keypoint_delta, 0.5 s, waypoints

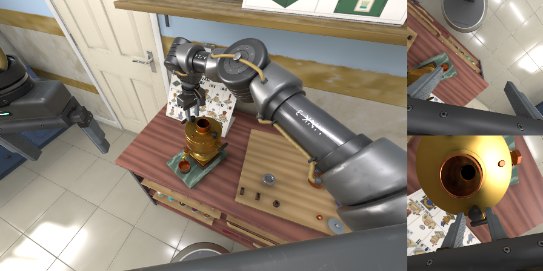R -48 489 524, 0 100 0, -75 0 -66, 36. L -242 237 167, 0 100 0, -99 0 -13, 110. Camera 1538, 0 77 64, 100 0 0

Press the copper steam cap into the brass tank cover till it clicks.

R588447472493500500508500497 L500500499
